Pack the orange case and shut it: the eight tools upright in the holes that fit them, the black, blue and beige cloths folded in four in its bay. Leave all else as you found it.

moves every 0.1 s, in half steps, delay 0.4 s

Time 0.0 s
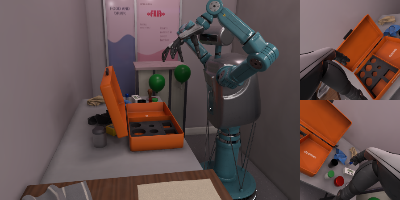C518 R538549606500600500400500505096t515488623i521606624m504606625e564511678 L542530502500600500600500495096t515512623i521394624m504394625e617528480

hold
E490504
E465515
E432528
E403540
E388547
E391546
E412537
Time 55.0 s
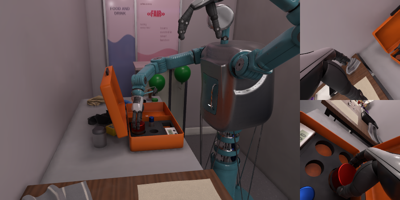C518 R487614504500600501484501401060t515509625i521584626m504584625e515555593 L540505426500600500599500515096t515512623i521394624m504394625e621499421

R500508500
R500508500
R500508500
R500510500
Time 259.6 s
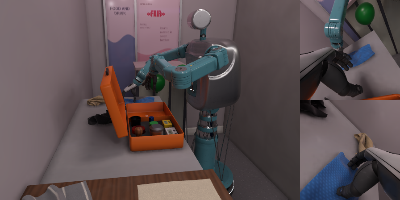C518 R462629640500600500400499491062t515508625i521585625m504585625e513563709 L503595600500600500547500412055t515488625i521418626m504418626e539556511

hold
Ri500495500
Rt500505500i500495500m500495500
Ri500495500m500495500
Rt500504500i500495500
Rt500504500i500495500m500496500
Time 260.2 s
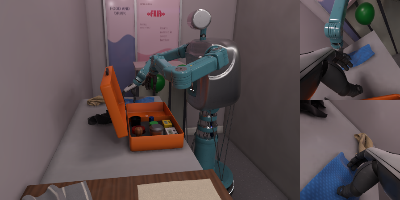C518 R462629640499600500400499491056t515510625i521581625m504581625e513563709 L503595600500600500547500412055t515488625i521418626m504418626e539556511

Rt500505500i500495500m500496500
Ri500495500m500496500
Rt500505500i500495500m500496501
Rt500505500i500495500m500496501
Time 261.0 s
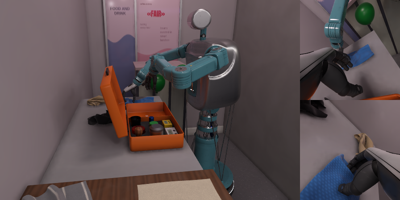C518 R462629640499600500400499491040t515516625i521572625m504572625e513563709 L503595600500600500547500412055t515488625i521418626m504418626e539556511

Rt501506500i500495500m500495500
Rt500506500i500495500m500495500
Rt500507500i500495500m500495500
Rt500507500i500495500m500495500
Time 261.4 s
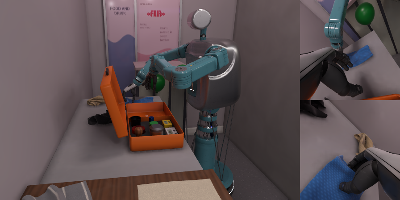C518 R462629640500600500400499491030t515521625i521566625m504566625e513563709 L503595600500600500547500412055t515488625i521418626m504418626e539556511

Rt500507499i500495500m500495500
Rt500507499i500494500m500495500
Rt500507500i500494500m500495500
Ri500494500m500495500
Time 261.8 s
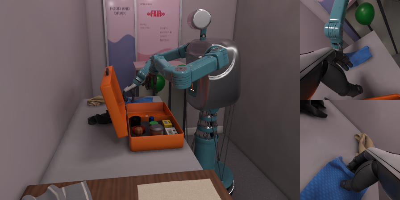C518 R462629640500600500400500491018t515527625i521560626m504560625e513563709 L503595600500600500547500412055t515488625i521418626m504418626e539556511

Rt500505500i500493499m500495500
Rt500508499i500493498m500494499
Rt500504499m500494499
Rt501507499m500498499
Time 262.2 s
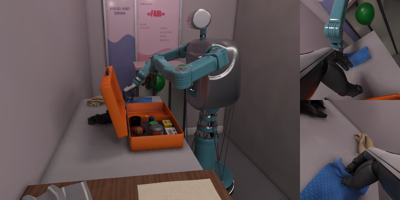C518 R462629640499600500400499491007t515533625i521554626m504555626e513563709 L503595600500600500547500412055t515488625i521418626m504418626e539556511

R502508502t501511497i499493498m500497498
Rt501515495i499490496m500496497
Rt502516495
hold
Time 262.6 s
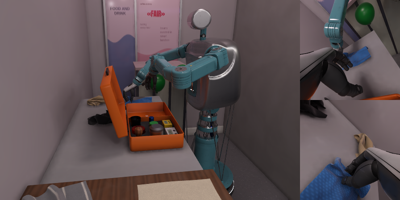C518 R462629640499600500400499491004t515533626i522552626m504552626e513563709 L503595600500600500547500412055t515488625i521418626m504418626e539556511

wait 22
R502508500
hold
hold
hold
hold
hold
hold
R504494502
R508478502500500500500
R506458502
R506446502
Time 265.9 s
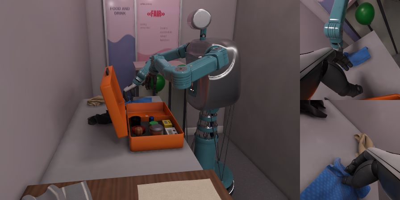C518 R462629640499600500400499491002t515534625i522550626m504552626e513563709 L503595600500600500547500412055t515488625i521418626m504418626e539556511

R508440500
R508436500
R508436500500498500500e496466510
R508436498500496500500e496464510
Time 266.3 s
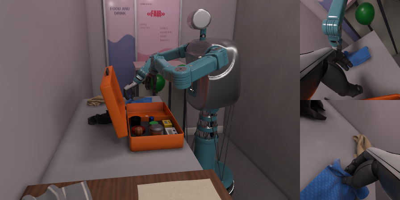C518 R463625640499600499400499491002t515534625i522550626m504552626e513561710 L503595600500600500547500412055t515488625i521418626m504418626e539556511

R508438496502488500500e496466506
R508438494502482500500
R508436492500480498500
R508436490500478498500
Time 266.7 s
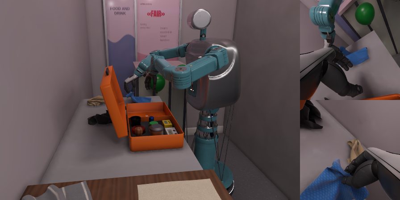C518 R464611640499600499400499490002t515534625i522550626m504552626e513555713 L503595600500600500547500412055t515488625i521418626m504418626e539556511

R508438490500478500500
R506438490500478500500
R506440492500480498500
R506444492500482498500e500468502
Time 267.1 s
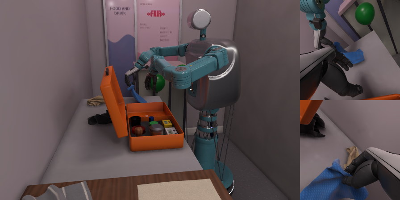C518 R466598639499600500402499480002t515534625i522550626m504552626e512548715 L503595600500600500547500412055t515488625i521418626m504418626e539556511

R506452492500484500500
R506460494500486500500
R504468496500488500500
R502476496500492500500
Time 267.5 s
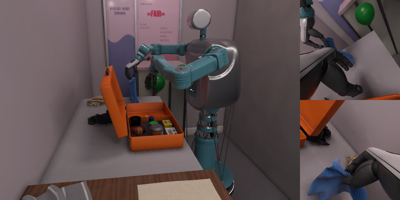C518 R468584637499600500407500464002t515534625i522550626m504552626e512543716 L503595600500600500547500412055t515488625i521418626m504418626e539556511

R502486498500496498500
hold
R500500500500500500500
hold
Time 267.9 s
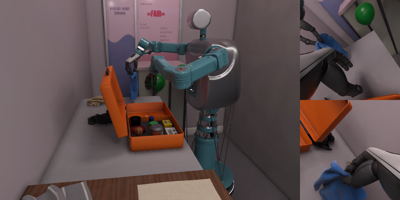C518 R469575636499600500411500454002t515534625i522550626m504552626e513538716 L503595600500600500547500412055t515488625i521418626m504418626e539556511

hold
hold
hold
hold
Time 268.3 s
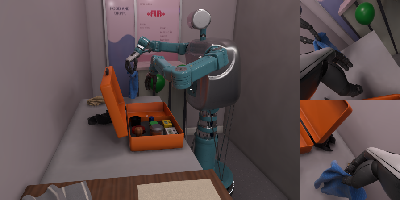C518 R469573635500600500412500453002t515534625i522550626m504552626e513537716 L503595600500600500547500412055t515488625i521418626m504418626e539556511

hold
hold
hold
hold
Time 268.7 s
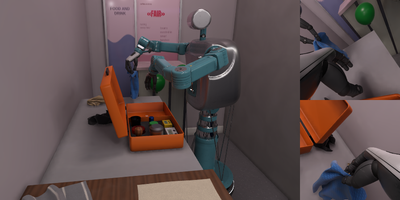C518 R469574635500600500412500453002t515534625i522550626m504552626e513537716 L503595600500600500547500412055t515488625i521418626m504418626e539556511

hold
hold
hold
hold
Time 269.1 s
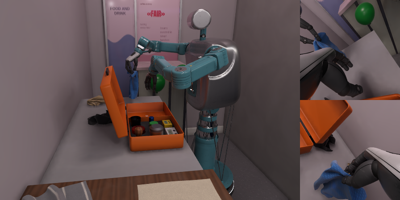C518 R469574635500600500412500453002t515534625i522550626m504552626e513537716 L503595600500600500547500412055t515488625i521418626m504418626e539556511

hold
hold
hold
hold
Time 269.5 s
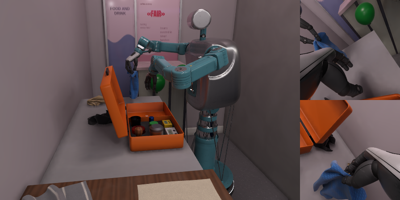C518 R469574635500600500412500453002t515534625i522550626m504552626e513537716 L503595600500600500547500412055t515488625i521418626m504418626e539556511

hold
hold
hold
hold
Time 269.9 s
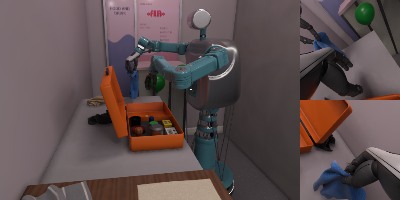C518 R469574635500600500412500453002t515534625i522550626m504552626e513537716 L503595600500600500547500412055t515488625i521418626m504418626e539556511

hold
R502502508500492500500 L500500494
R504504516500482500500 L502498488
R508506522500474500500 L504498484
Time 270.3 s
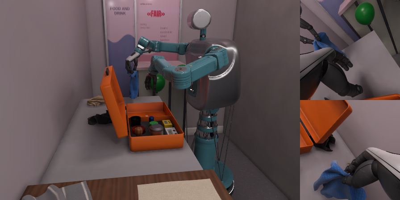C518 R469574635500600500412500453002t515534625i522550626m504552626e513537716 L503595600500600500547500412055t515488625i521418626m504418626e539556511

R510506526500468500500 L506498480
R510506528500466500500 L506498476
R510508530500464500500 L506498474
R510508532500464500500 L504498474
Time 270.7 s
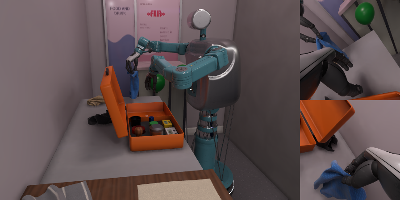C518 R470574638500600500416500445002t515534625i522550626m504552626e514538718 L503595598500600500547500412055t515488625i521418626m504418626e539556510

R510508532500464500500 L506498476
R512508530500464500500 L506498476
R512508530500464498500 L506500476
R510508530500464498500e514500514 L506498476
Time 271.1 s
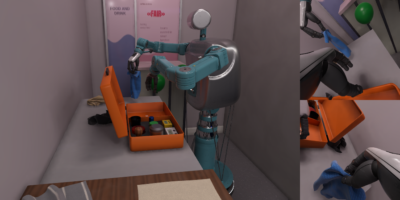C518 R472576644500600500433500426002t516534625i522550626m504552626e519540725 L504595593499600500547501412055t515488625i521418626m504418626e543556506

R510508530500464500500 L504498476
R510508532500464500500 L504498474
R508512532500464500500 L506498474
R504516532500464500500 L508496470
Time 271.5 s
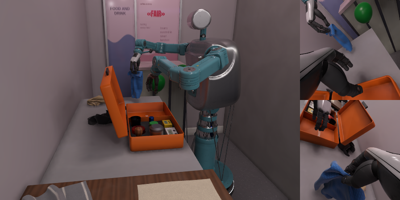C518 R475577650500600500455500411002t516534625i522550626m504552625e523542730 L506594588500600500547500412055t515488625i521418626m504418626e547555502

R504522530502464500500 L508496468
R502524530502464500500 L508496468
R500526526500464500500 L508496468
R500532516500470500500 L508496472e524486482
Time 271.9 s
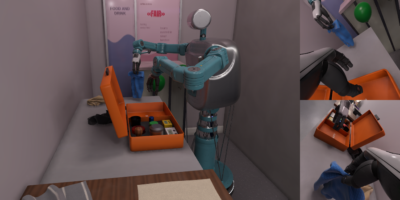C518 R477580657500600499480499402002t516534625i522550626m504552625e526543733 L507594582499600500547501412055t515488625i521418626m504418626e551554499

R502536500502476500500 L508498478
R506540478 L504498488
R506542462e486510484 L500500494
R508546452
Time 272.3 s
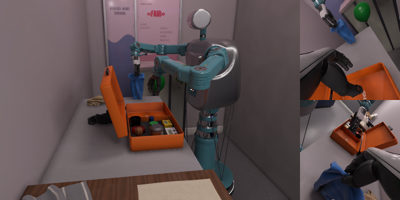C518 R477585663500600499506499400002t516535625i522550626m504552625e526546732 L509593575499600500547501412055t515488625i521418626m504418626e557553494

R506546450500500500500
R508546450
R508546450
R508548448
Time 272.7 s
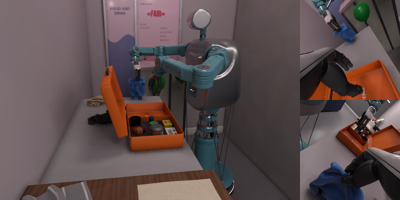C518 R478594658500600500514500401002t516535625i522550626m504552625e523549730 L509592573499600500547500412055t515488625i521418626m504418626e560551492

R508546448
R508546450
R506546450
R508548450e484518466
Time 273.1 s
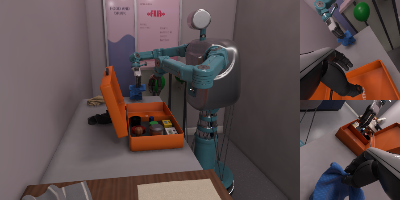C518 R480604647500600500514500401002t516535625i522550626m504552625e520553724 L509593573500600500547500412055t515488625i521418626m504418626e560551492

R508546450
R506542452
R508542454
R506536460
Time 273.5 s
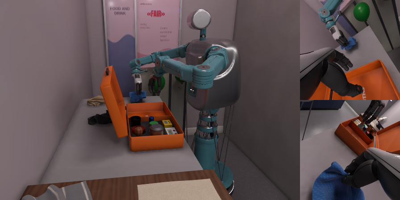C518 R481614636500600500514500401002t516535625i522550626m504552625e516559717 L509593573500600500547500412055t515488625i521418626m504418626e560551492

R506530464
R504522472
R504516478
R502508488
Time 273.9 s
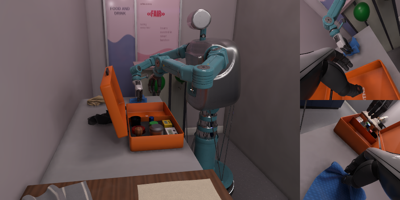C518 R483623625500600500514500401002t516535625i522550626m504552625e513563709 L509593573500600500547500412055t515488625i521418626m504418626e560551492

R500504496
hold
hold
hold
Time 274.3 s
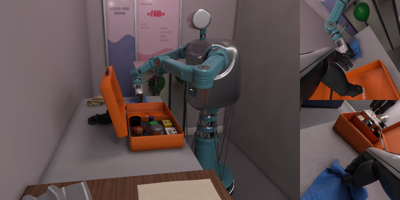C518 R484628620500600500514500401002t516535625i522550626m504552625e512566704 L509593573500600500547500412055t515488625i521418626m504418626e560551492

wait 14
R500502500
hold
hold
R500502500
hold
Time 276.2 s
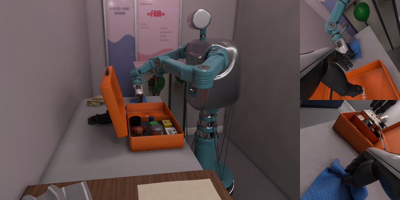C518 R483628620500600500514500401002t516535625i522550626m504552625e512567704 L509593573500600500547500412055t515488625i521418626m504418626e560551492

hold
hold
R502500498t499509497i499497499m501501499
R502500496t499493500i499514502m500514501
R502500494t499478500i500530501m500526501
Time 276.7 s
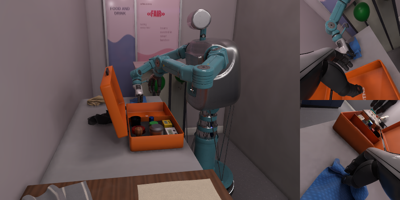C518 R483628620500600500514500401002t516535625i522550626m504552625e512567704 L509593573500600500547500412055t515488625i521418626m504418626e560551492

R500500494t499474499i500530499m500528500
R500500494t500480499i499520498
R500500492i499510498m500510499
R502500492t500497500
R502500494i500502500m500501500
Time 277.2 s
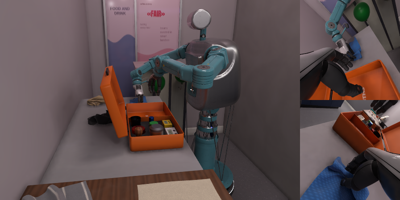C518 R484628619500600500514500401031t515523625i522569627m504570626e512567703 L509593573500600500547500412055t515488625i521418626m504418626e560551492

R500500494
R500500494
R502500494
R502502494
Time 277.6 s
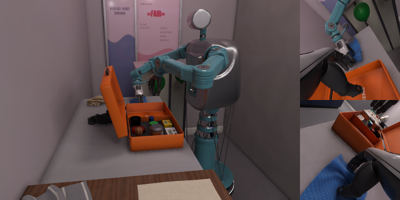C518 R484628617500600500514500401060t515509624i521584625m504584625e511567702 L509593573500600500547500412055t515488625i521418626m504418626e560551492

R500502494
R500502494
R502502494
R502502494
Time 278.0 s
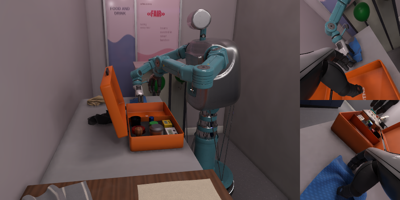C518 R484628616500600500514500401060t515509624i521584625m504584625e511567701 L509593573500600500547500412055t515488625i521418626m504418626e560551492

R502502494
R500504494
R500504494
R500502494
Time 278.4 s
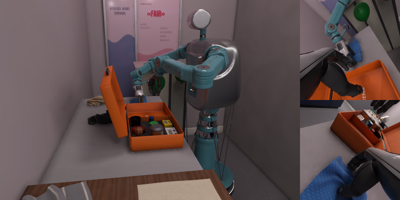C518 R484629615500600500514500401060t515509624i521584625m504584625e511567700 L509593573500600500547500412055t515488625i521418626m504418626e560551492

R502502494
R502502494
R502502494
hold
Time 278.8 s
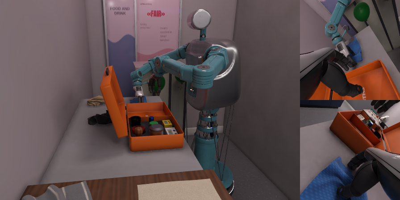C518 R484629613500600500514500401060t515509624i521584625m504584625e511568699 L509593573500600500547500412055t515488625i521418626m504418626e560551492

R500502500
hold
hold
R500486500
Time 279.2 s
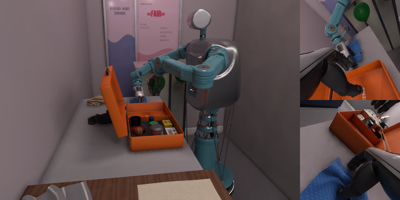C518 R485629612500600500514500401060t515509624i521584625m504584625e510568698 L509593573500600500547500412055t515488625i521418626m504418626e560551492

R500470500t500501500
R496454504
R492446510
R482446522
R474452532
R468458540
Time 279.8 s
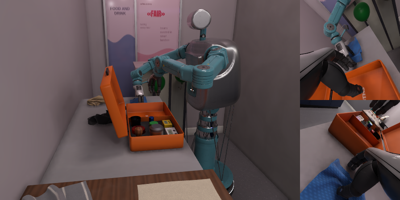C518 R485627612500600500514500401060t515509624i521584625m504584625e510567698 L509593573500600500547500412055t515488625i521418626m504418626e560551492

R466462546
R464464550
R464466548e502474520
R464466546
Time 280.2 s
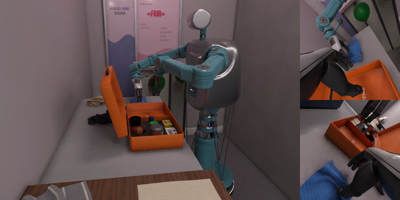C518 R481616617500600500514500401060t515509624i521584625m504584625e509562702 L509593573500600500547500412055t515488625i521418626m504418626e560551492

R468468542
R472472536
R476478530
R482482524
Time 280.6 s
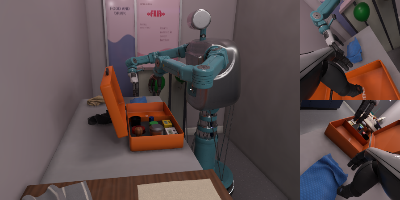C518 R474608627500600500514500401060t515509624i521584625m504584625e510557707 L509593573500600500547500412055t515488625i521418626m504418626e560551492

R486486518
R492492510
hold
hold
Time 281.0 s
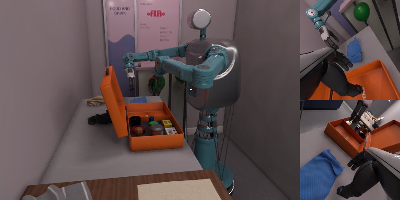C518 R468602635500600500514500401060t515509624i521584625m504584625e510554709 L509593573500600500547500412055t515488625i521418626m504418626e560551492

R506512488
R514526474
R522538460
R526544452
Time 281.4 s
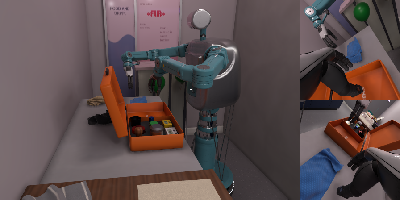C518 R466600637500600500514500401060t515509624i521584625m504584625e510553709 L509593573500600500547500412055t515488625i521418626m504418626e560551492

R530548450
R528550450
R522556460e498522478
R516558472
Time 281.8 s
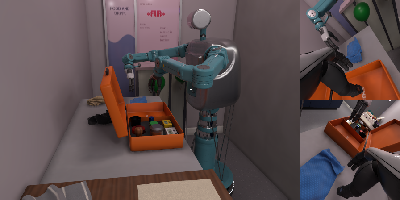C518 R468604632500600500514500401060t515509624i521584625m504584625e510556707 L509593573500600500547500412055t515488625i521418626m504418626e560551492

R510554484
R504550494
R500542498
R500532500
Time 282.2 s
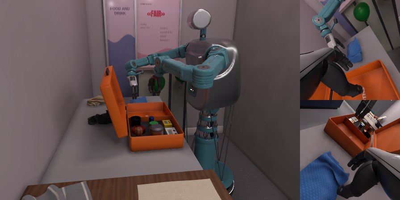C518 R474615622500600500514500401060t515509624i521584625m504584625e509561702 L509593573500600500547500412055t515488625i521418626m504418626e560551492

R500516500
hold
hold
hold
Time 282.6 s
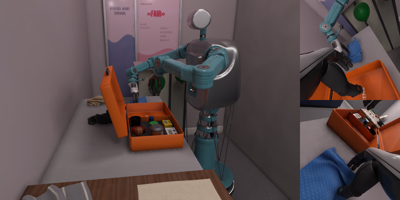C518 R475626620500600500514500401060t515509624i521584625m504584625e510566700 L509593573500600500547500412055t515488625i521418626m504418626e560551492

R500502500
R500504500
hold
R500502500
R500502500
R500504500
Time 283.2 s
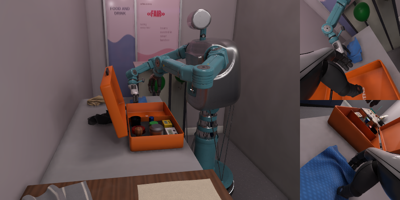C518 R475628620500600500514500401060t515509624i521584625m504584625e511567699 L509593573500600500547500412055t515488625i521418626m504418626e560551492

hold
hold
Rt500497500i500503500m500503500
R500502498t500492500i500510500m500510500
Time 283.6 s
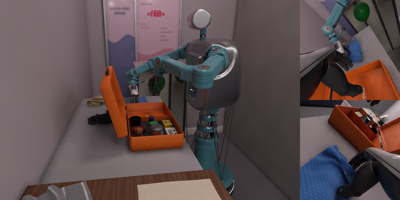C518 R475629620500600500514500401060t515509624i521584625m504584625e511568699 L509593573500600500547500412055t515488625i521418626m504418626e560551492

R500502496t500486500i500517499m500518499
R502502494t500484499i500523497m501524498
R502502494t500487499i500518496m501521498
R502500494i500511496m501515498
R500500494i500498501m500500501
R500502494i500496502m499493502
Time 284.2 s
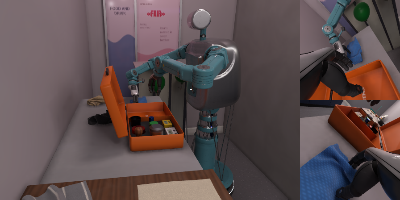C518 R475629620500600500514500401076t515502625i521593625m504593625e511568699 L509593573500600500547500412055t515488625i521418626m504418626e560551492

R500502494m499491502
R502502494i500497501
R500504494m500496500
R500504494m500497500
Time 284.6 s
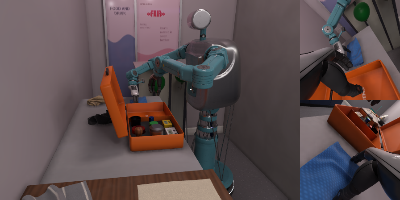C518 R476629619500600500514500401096t515489623i521608623m505614624e511568698 L509593573500600500547500412055t515488625i521418626m504418626e560551492

R502504496m500497500
R502502496 L500500500
R502502494
R502502494
